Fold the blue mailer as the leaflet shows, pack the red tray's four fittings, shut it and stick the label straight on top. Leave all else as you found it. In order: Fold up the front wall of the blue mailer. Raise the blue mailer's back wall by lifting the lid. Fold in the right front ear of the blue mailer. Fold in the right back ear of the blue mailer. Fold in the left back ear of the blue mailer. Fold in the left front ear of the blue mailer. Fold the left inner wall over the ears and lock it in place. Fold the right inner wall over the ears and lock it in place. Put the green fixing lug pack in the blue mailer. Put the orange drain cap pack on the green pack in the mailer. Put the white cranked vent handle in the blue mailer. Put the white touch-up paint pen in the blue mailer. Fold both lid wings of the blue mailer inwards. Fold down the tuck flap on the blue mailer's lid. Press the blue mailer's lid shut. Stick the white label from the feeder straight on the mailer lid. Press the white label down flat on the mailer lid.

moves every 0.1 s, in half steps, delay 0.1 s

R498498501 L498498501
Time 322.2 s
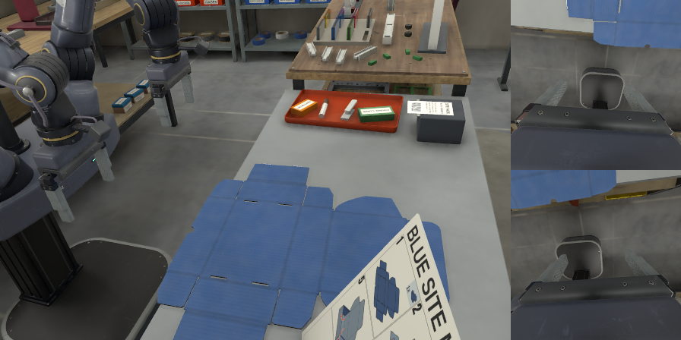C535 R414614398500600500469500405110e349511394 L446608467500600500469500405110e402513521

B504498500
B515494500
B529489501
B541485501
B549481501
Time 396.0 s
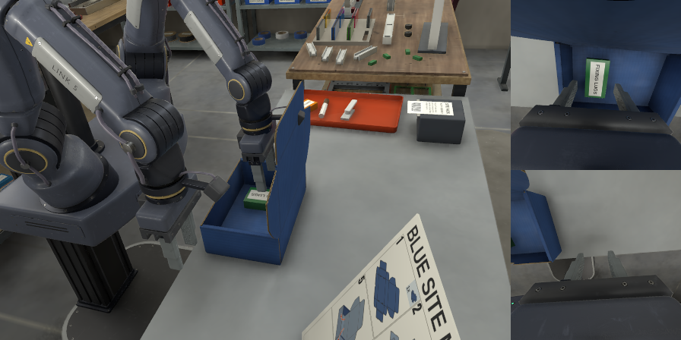C535 R460624368500600500470500404044e410510392 L495634437507600498470500405070e448518475

L519470573501484504500
L524488592501480504500
L528498601501478504500
L526502602502478506500
L526504602502476506500
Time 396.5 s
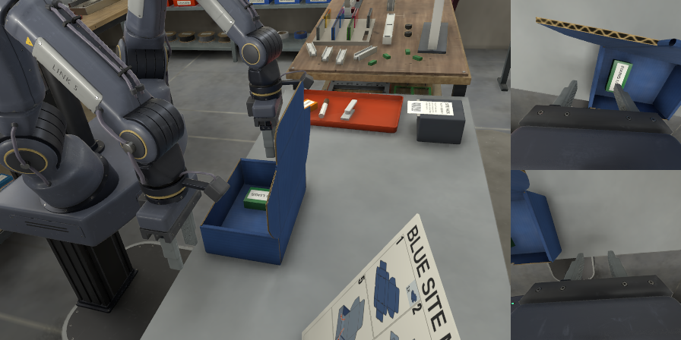C535 R460624368500600500470500404044e410510392 L500628456503600499484499401070e450514485

L525506601502476503500
L526508602501476502500e516502532
L526508602500474500503
L526510602500472500500
L525512601500472500500
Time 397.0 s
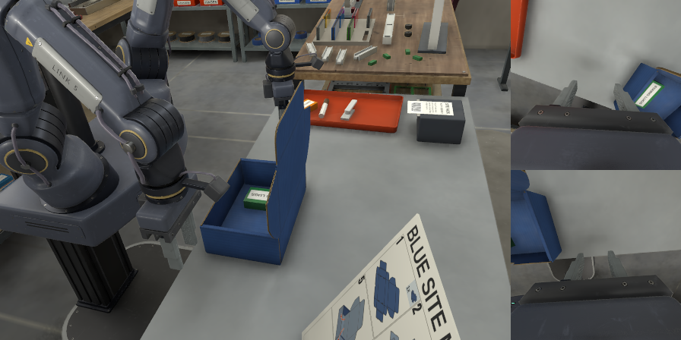C535 R460624368500600500470500404044e410510392 L509630485500600499509499400070e457514498

L526514602502472499500
L525512601502474499504
L526510598500474500500
L526510598500474500500
L525512601502474499500
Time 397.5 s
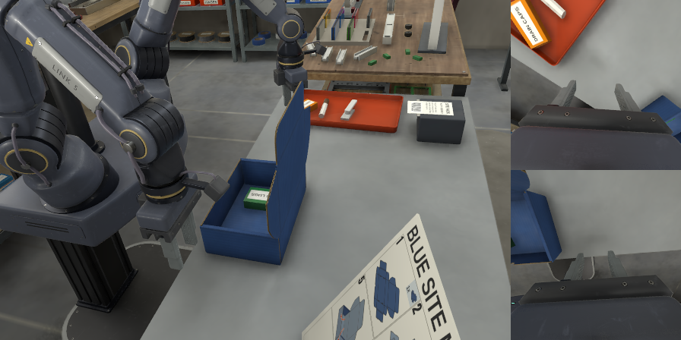C535 R460624368500600500470500404044e410510392 L515634510500600500532500405074e463517506

L524512599502472499500
L524512599500472500500
L525512601500474500503
L525512601500474500500
L525512601500472500500
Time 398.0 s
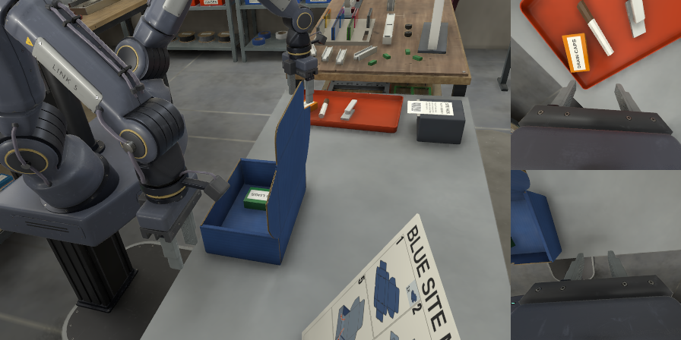C535 R460624369500600500470500404044e410510392 L523637537500600500555500416074e471523516

L518508574502480499500e529528522
L506502532502492499500e514512503
hold
hold
L499498498
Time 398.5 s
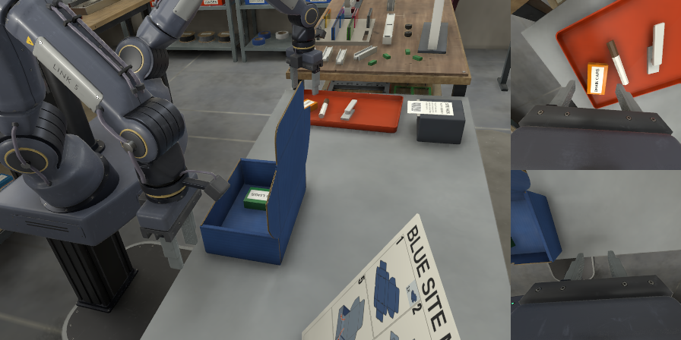C535 R460624369500600500470500404044e410510392 L527639552500600500566500425077e477529521

hold
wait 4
L498498497
hold
hold
L498502501500500500495
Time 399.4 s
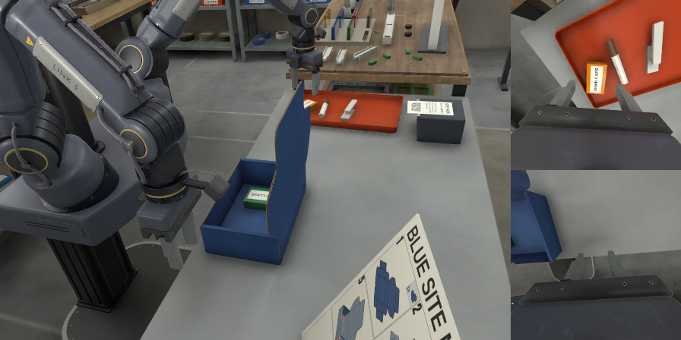C535 R460624369500600500470500404044e410510392 L527639552500600500566500425077e477529520

L502518503500498500500
L505536504500496500500
L505542504500496500495
L502540503
L500538500499498498495
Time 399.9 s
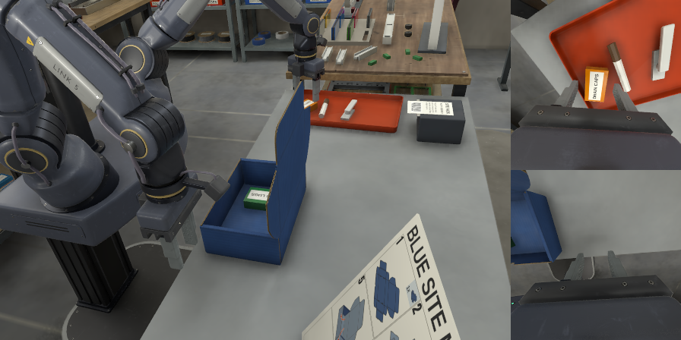C535 R460624369500600500470500404044e410510392 L528648553499600500568500427067e482534521

L497534499
L497522499500500500495
L498508501
L498502501502500499495
hold
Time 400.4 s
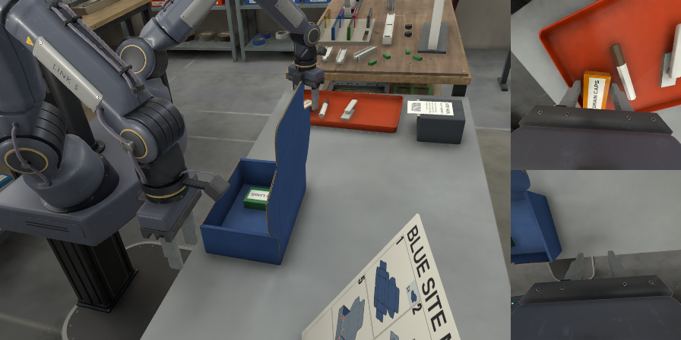C535 R460624369500600500470500404044e410510392 L528653553500600500568500427052e484537522

L499498498500500500495
hold
L498498501500500500495
hold
L497498499500500500495
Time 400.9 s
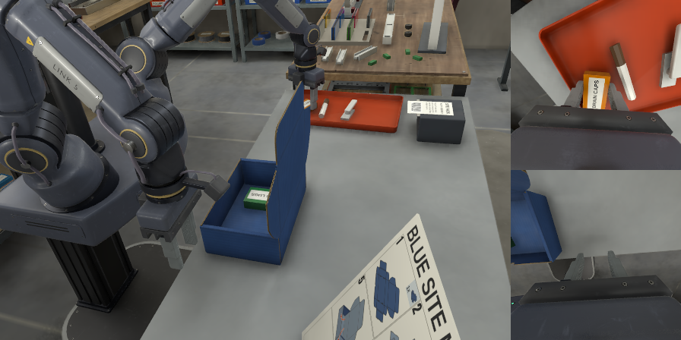C535 R460624369500600500470500404044e410510392 L528653553500600500568500427046e484537522

hold
L497478495
L495440489500504500500
L490428466500510500500
L480446432500518500500
L474468405500526500500
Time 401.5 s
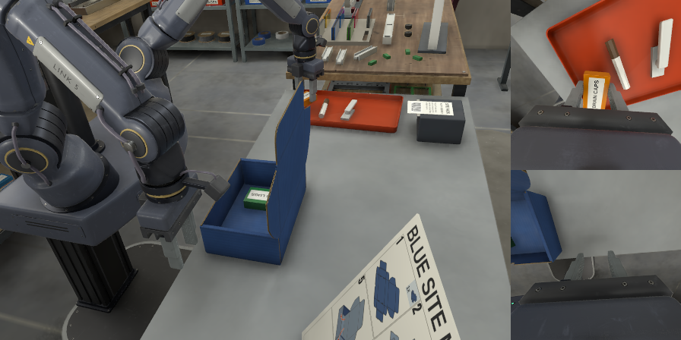C535 R460624369500600499470499404044e410510392 L526643548500600500565500424045e477528518

L471478397500528500500
L469480398500528500500
L470480395500528500500
L470482395498528501500
L470482395498530501500e467480457
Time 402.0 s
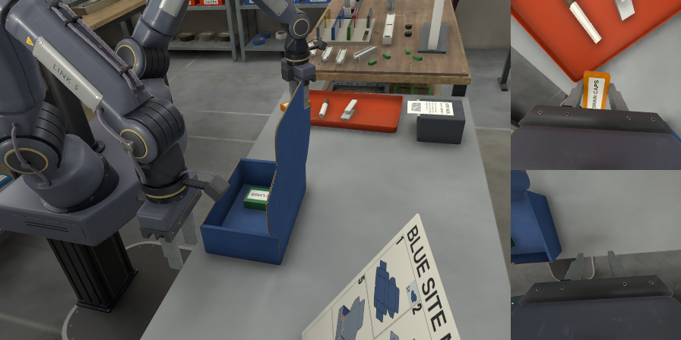C535 R460624369500600500470499404044e410510392 L519637520500600501543500410045e466519508

L469480398500530500500
L470480395500528500500
L471480397498528501500
L470482395498530501500
L471482397500528500500
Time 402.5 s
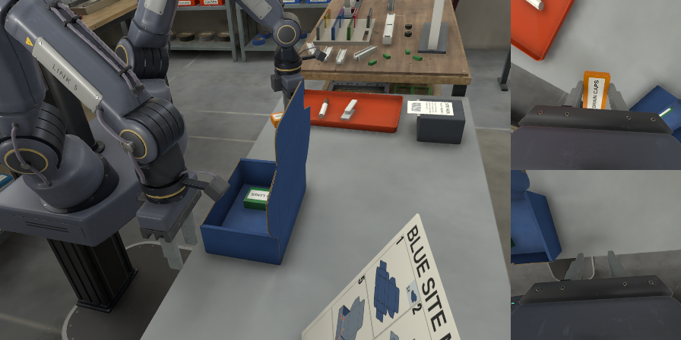C535 R460624368500600500470500404044e410510392 L511632492500600500516500401045e458515497

L471482397500528500500
L471484397500528500500
L473488396500526500500
L475490397498524501500
L475492392498524501500
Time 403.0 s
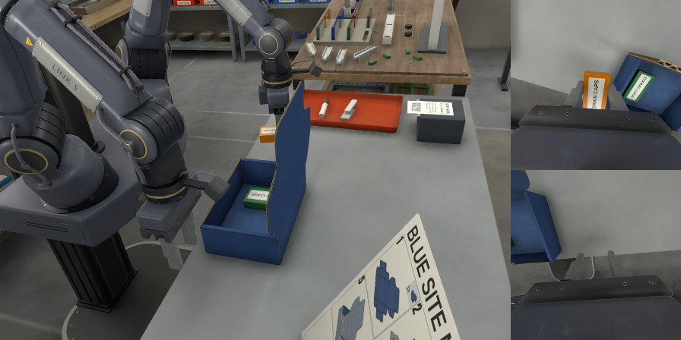C535 R460624368500600500470500404044e410510392 L503628464500600501491501400045e452515487

L474494395497524499500
L475496397499524498500e488516446
L480510415500520500500e496522446
L484536443500512500500
L492562469498506501500
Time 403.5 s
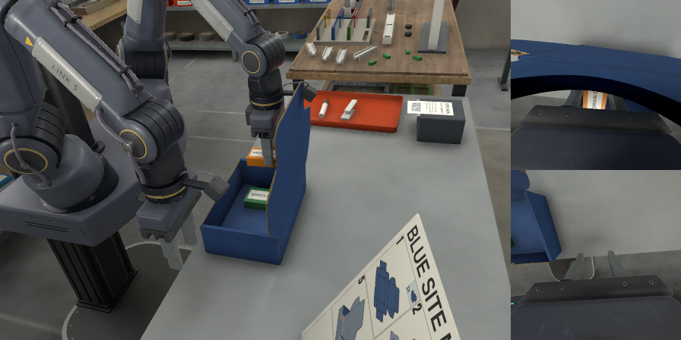C535 R460624368500600500470500404044e410510392 L497629438500600501471501404045e451520473

L499580491
L501574502
L498554504499500498500
L497530502
L498512501
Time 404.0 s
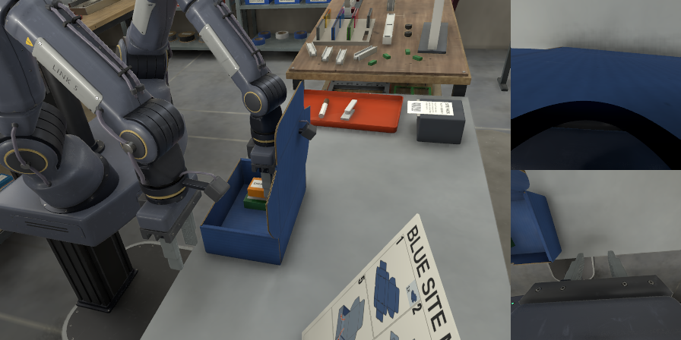C535 R460624368500600500470500404044e410510392 L497647435500600500470500405045e457528466

L499502503500500500514
hold
hold
hold
hold
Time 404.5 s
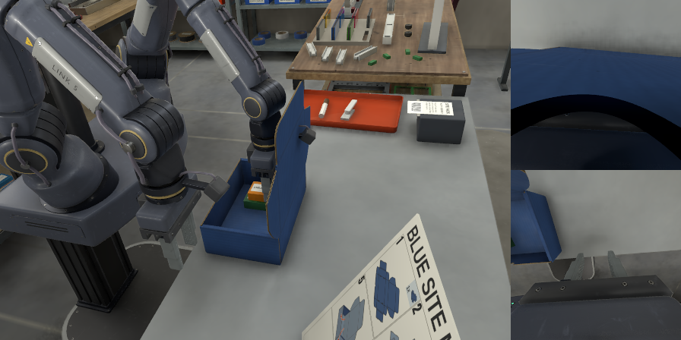C535 R460624368500600500470500404044e410510392 L497648436500600500469500405056e457529466

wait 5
L499500503
hold
hold
L499498503
hold
L499492503
L498456501
L499418503
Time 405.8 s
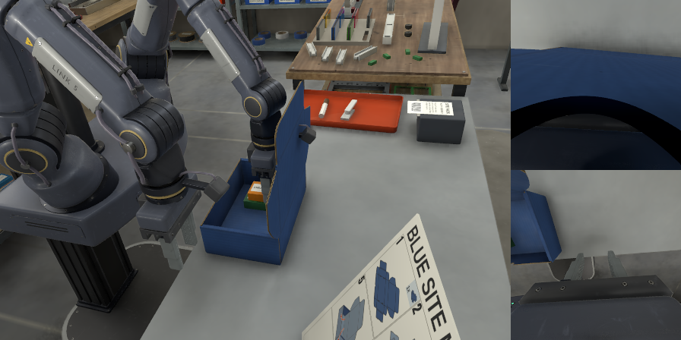C535 R460624368500600500470500404044e410510392 L497647436500600500470500405059e456527468

L500406512500496500500
L506418527500492500500
L514452555500484500500
L521484584500478500500
L526498598500474500500
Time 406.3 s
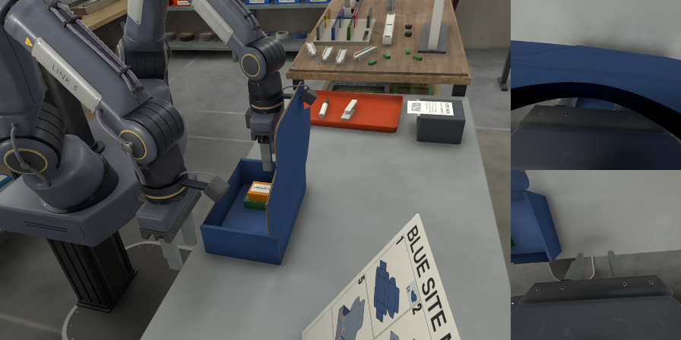C535 R460624368500600500470500404044e410510392 L499628442500600500476500403059e451518477

L526500602500470500500
L527502600500470500500e511494536
L530504597500470500500e515498531
L541504595500470500500
L549506593500468500500
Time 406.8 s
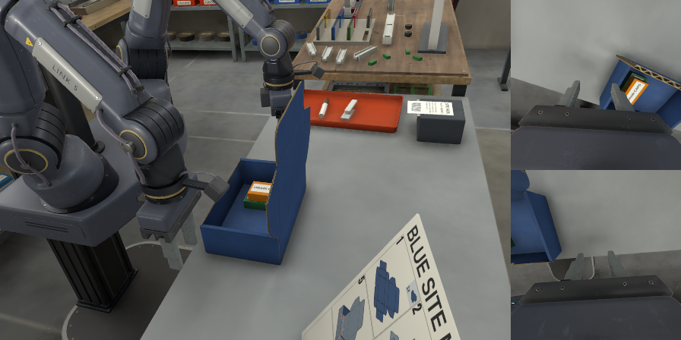C535 R460624368500600500470500404044e410510392 L506629468500600500502500400059e454515488

L554508586500468500500
L559510586502466499500
L562510584502466499500
L561510582500464500500
L562512584500464500500
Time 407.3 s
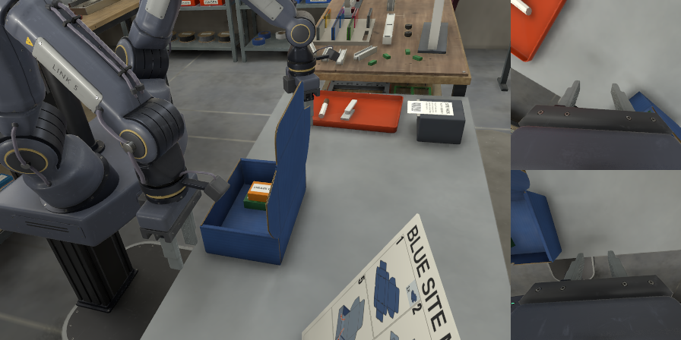C535 R460624368500600500470500404044e410510392 L522631491500600500532500405059e464519495

L562512584500466500500
L564512583502466499500
L561512582501464497500
L562512584499464498500
L561512582500466500497
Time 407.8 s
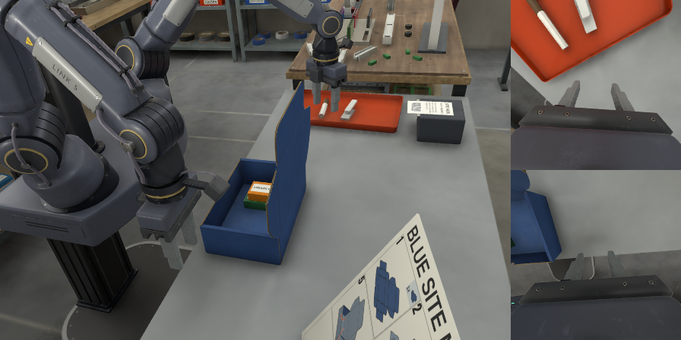C535 R460624368500600500470500404044e410510392 L541635516500600500564500423059e480532503

L561512579500466500500
L563510581502464499500e549564528
L562510584501464497500e548572533
L555512574499468498500e541572540
L533506547500480500500
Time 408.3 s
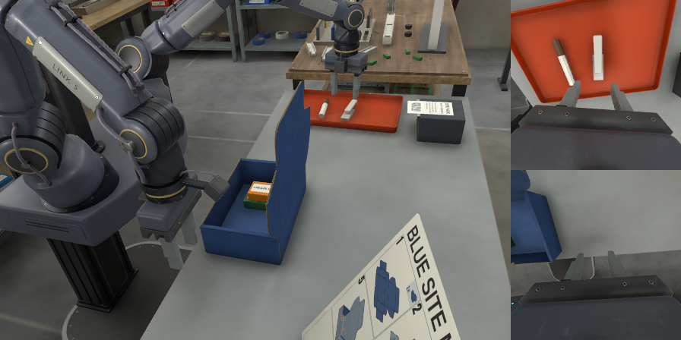C535 R460624369500600500470500404044e409510392 L558639538500600500586500448056e493549512

L512500514
hold
hold
hold
hold
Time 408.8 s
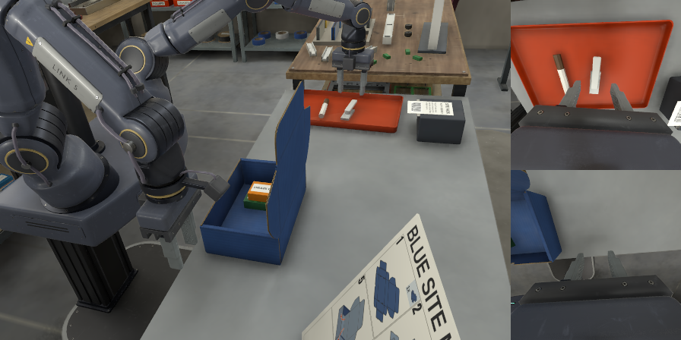C535 R460624369500600500470500404044e410510392 L561639541500600500588500453056e494552513

hold
hold
hold
L499496498
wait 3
L494522499499500498495
L493542497
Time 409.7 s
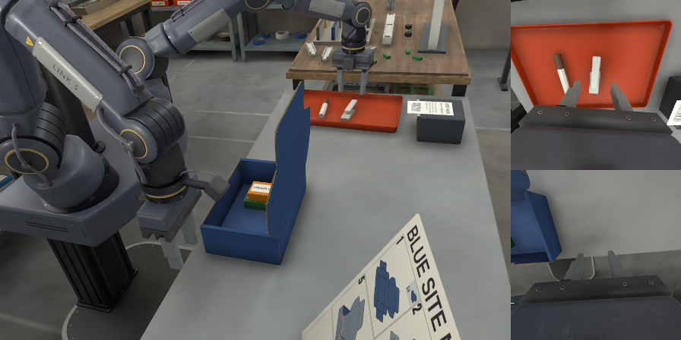C535 R460624369500600500470500404044e410510392 L561641541500600500588500453056e494552513

L494548499
L497544499502500499495
L497542499500500500495
L499538498500500500495
L498526501500500500495
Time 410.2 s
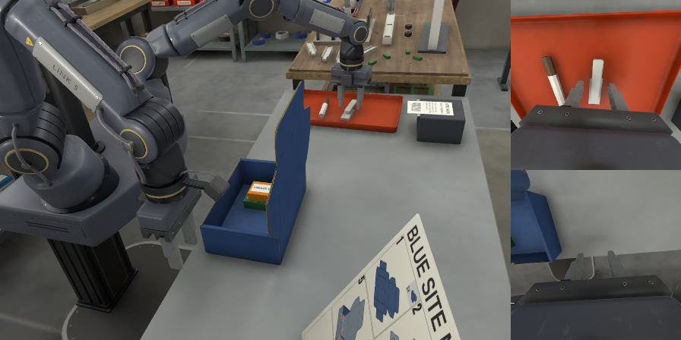C535 R460624369500600500470500404044e410510392 L560652541500600500588500453044e496556513

L498510501500500500495
L498500501500500500495
L499500498500500500495
L497500499502500499495
L497498499502500499495
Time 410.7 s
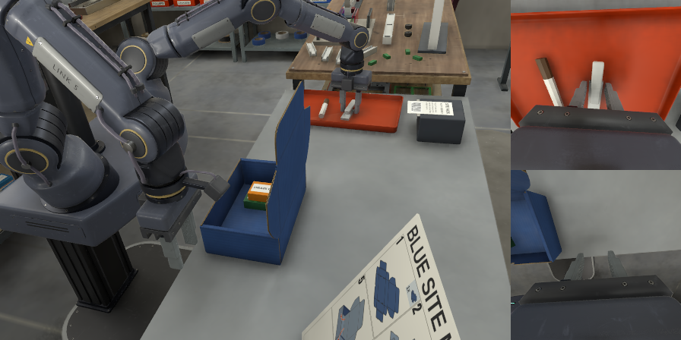C535 R460624369500600500470500404044e410510392 L560655541500600500588500453031e497559513

L498496501500500500495
L498498501500500500495
L497498499500500500495
hold
L498476497500500500495
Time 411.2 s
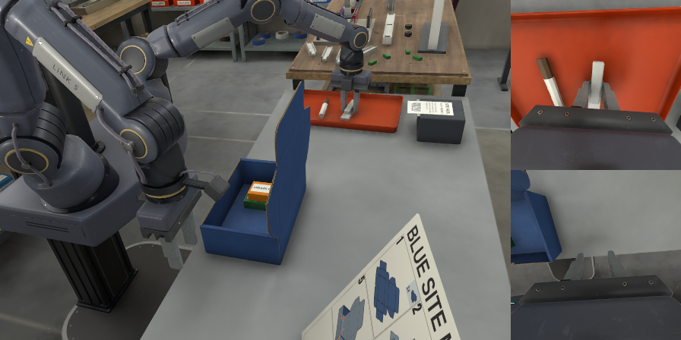C535 R460624369500600500470500404044e410510392 L560655541500600500588500453025e497559513

L494438494499502498500
L481422479499510498500
L461438451500522500500
L444462429501530502500
L437474419501534502500
